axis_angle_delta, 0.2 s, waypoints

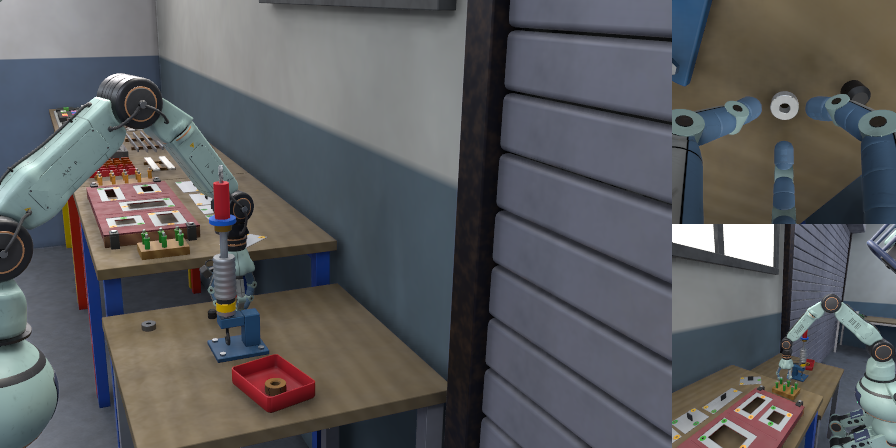R 486 39 41, -1 0 -100, 26 97 0, 43, tips 0 -30 146, 25 14 146, -26 15 147. Base. Camera -319 -1431 753, 57 77 -29, 80 -60 0

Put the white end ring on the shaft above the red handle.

position: 0.0 0.0 -0.3; rotation: 0.03 -0.97 -0.24 0.2; thumb: 0.0 0.0 0.0; index: 0.0 0.0 0.0; middle: 0.0 0.0 0.0
base: 0.0 0.0 0.0
